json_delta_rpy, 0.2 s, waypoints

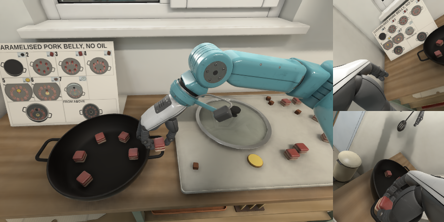R 440 -122 117, -1 0 -100, 26 97 0, 23, tips 15 28 124, 21 66 125, 4 66 125. L 410 330 264, 0 1 -100, -100 0 0, 96, tips 15 12 123, 21 -106 124, 4 -106 125. Base. Head -26 42. Camera 218 -37 437, 67 -32 -66, -43 -90 0

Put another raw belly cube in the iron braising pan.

{"right": {"position": {"x": 5.8, "y": 62.8, "z": -3.0}, "rotation": {"roll": 0.2, "pitch": -0.7, "yaw": 10.0}, "grip": 0.09, "thumb": {"thumb_x": 1.0, "thumb_y": 12.1, "thumb_z": -2.9}, "index": {"index_x": -0.1, "index_y": -6.9, "index_z": -2.0}, "middle": {"middle_x": 0.2, "middle_y": -4.7, "middle_z": -1.6}}, "left": {"position": {"x": -0.1, "y": 0.2, "z": -0.1}, "rotation": {"roll": -0.1, "pitch": 0.0, "yaw": 0.0}}, "head": {"pan": 0.2, "tilt": 0.1}}
